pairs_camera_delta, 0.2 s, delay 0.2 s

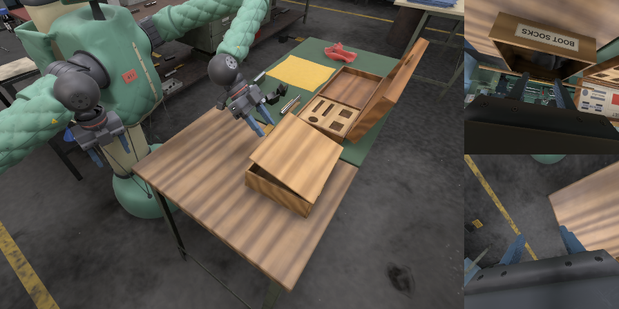R -339 3 691, 2 68 73, 76 -48 43, 70. L 101 -83 737, 61 76 21, 57 -61 55, 50. Base. Camera 635, -1 -68 -73

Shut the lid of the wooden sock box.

R: position x=+0 y=+0 z=+0 | L: position x=-8 y=+34 z=+45 rotation rx=-0.3 ry=+0.6 rz=-0.6 grip=-7 | base forward=+0 left=+0 turn_left=+0.0
